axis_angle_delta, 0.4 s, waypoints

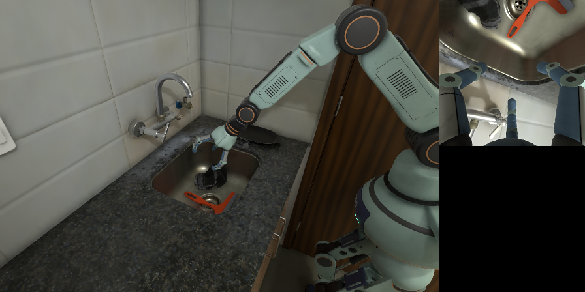R 633 21 928, 55 2 -83, 9 99 8, 95, tips 0 -56 147, 48 28 147, -48 28 147. Camera 370 712 1480, 25 -78 -57, -95 -32 2

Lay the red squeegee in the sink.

done
